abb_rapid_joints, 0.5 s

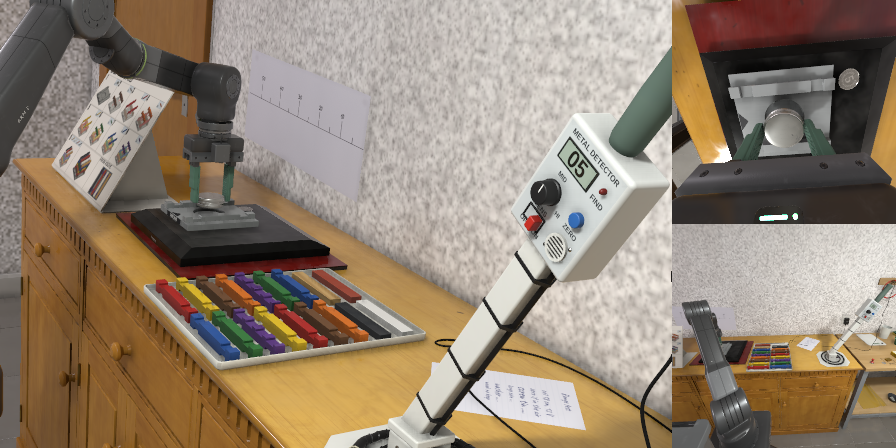R joints -34 54 50 0 76 -57, 640 317 91, 0 -1 -100, 100 2 0, 57. Torso joints 443. Base. Camera -39 -1327 559, 49 83 -27, 87 -48 10
MoveAbsJ [-34.3,54.4,50.1,-0.2,75.8,-56.9], vmax, fine, tool0;
g_MoveTo 57.2;
Set_torso [443.5];
Set_base [0.0,0.0,0.0];

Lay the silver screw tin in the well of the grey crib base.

MoveAbsJ [-34.4,55.0,50.1,-0.1,74.9,-56.8], vmax, fine, tool0;
g_MoveTo 47.4;
Set_base [0.0,0.1,0.0];
